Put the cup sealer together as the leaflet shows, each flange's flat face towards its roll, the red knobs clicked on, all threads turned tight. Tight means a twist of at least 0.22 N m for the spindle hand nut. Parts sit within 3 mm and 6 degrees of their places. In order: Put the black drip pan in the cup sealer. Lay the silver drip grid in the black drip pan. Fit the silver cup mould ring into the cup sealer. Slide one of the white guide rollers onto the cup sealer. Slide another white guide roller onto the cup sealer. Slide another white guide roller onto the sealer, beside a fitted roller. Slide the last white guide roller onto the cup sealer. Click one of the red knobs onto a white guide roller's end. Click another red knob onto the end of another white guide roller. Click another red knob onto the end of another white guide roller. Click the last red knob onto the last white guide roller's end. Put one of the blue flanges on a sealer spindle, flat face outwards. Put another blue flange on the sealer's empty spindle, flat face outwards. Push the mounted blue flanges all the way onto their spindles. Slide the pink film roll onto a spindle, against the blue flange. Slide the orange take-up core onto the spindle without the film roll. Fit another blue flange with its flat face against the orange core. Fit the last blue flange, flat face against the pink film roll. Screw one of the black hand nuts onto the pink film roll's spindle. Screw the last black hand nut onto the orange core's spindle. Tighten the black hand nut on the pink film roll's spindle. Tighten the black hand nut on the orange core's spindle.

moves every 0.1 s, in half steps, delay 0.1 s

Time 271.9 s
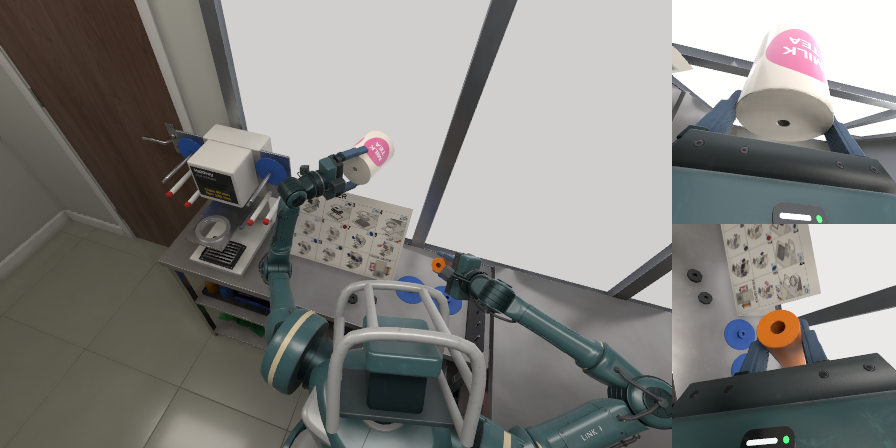C550 R580694382471556578520424562037e651667288 L525647429585500552500400500099e462719389

hold
B500501500
B499503501
B498505502
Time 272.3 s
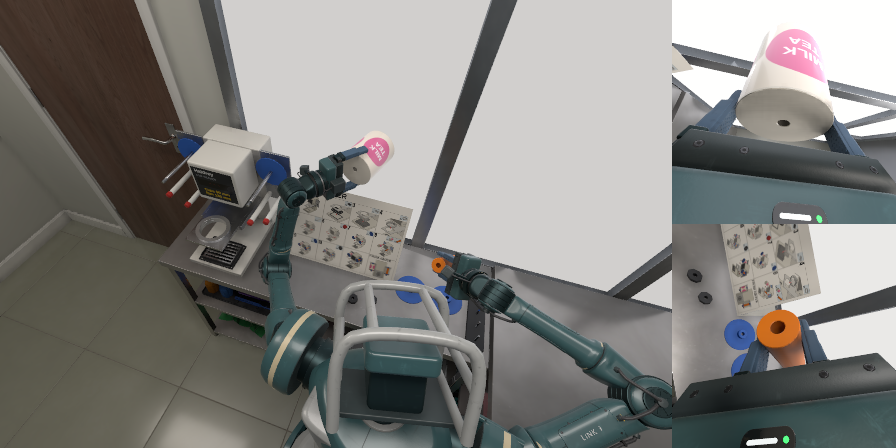C550 R580694382471556578520424562037e651667288 L525647429585500552500400500099e462719389

B496508503
B495512504
B494515506
B493518507
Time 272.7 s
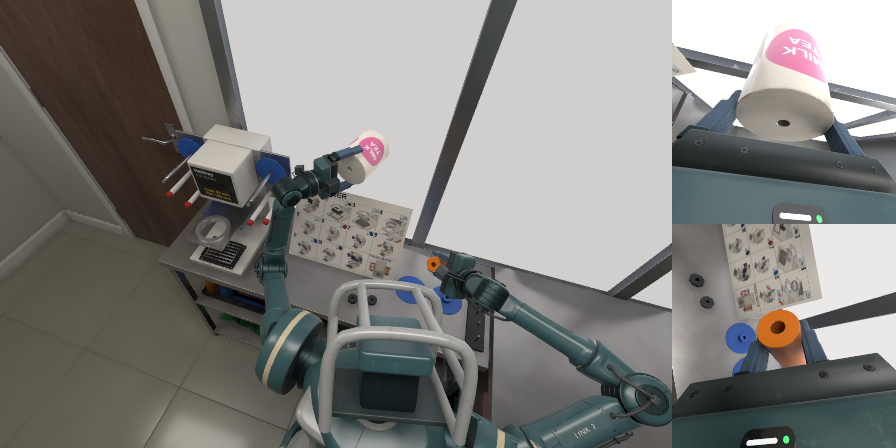C550 R576694382470556578520424562037e647667290 L521647430585500553500400500099e457719389

L498496499 B492520507
B491523508
B490524509
B489527510
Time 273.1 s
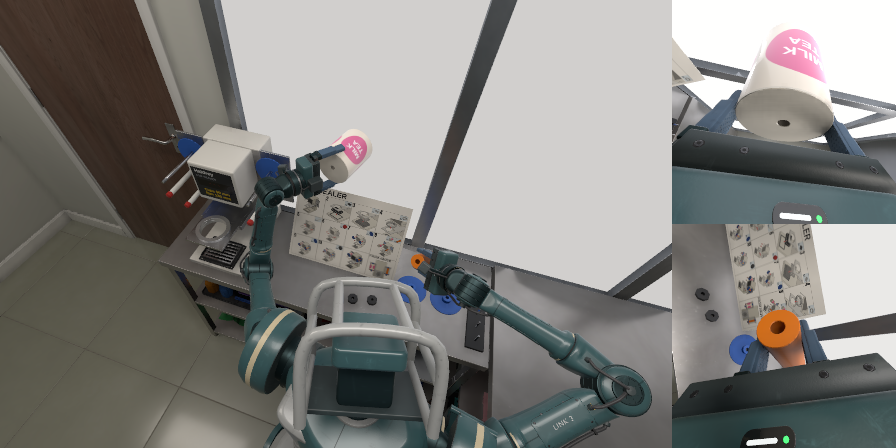C550 R564694385469556577518424562037e638667293 L508647431584500555500400500099e446720388

B489529511
B488532512
B486534512
B485535513
